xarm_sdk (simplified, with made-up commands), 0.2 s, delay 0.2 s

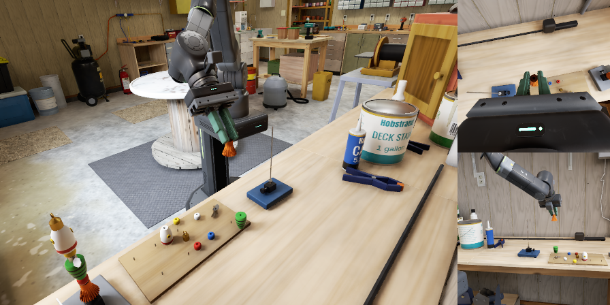R 588 -384 255, 68 0 -74, 4 -100 4, 15. Camera 1022 -670 495, -74 48 -48, 56 82 -4
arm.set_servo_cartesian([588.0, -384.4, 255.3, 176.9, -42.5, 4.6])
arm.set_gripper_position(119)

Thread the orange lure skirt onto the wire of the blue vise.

arm.set_servo_cartesian([556.8, -290.7, 283.6, 178.0, -42.4, 15.6])
arm.set_gripper_position(82)
